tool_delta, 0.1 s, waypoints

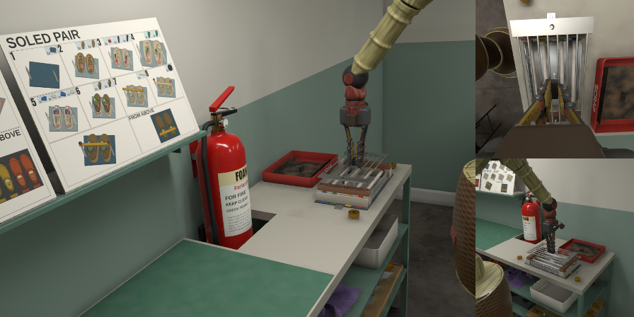R 351 536 1480, -1 100 1, -85 -1 53, 13. Base. Camera 645, -3 32 95, 100 9 0

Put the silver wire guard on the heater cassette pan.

R500499506500501501487 B500500500
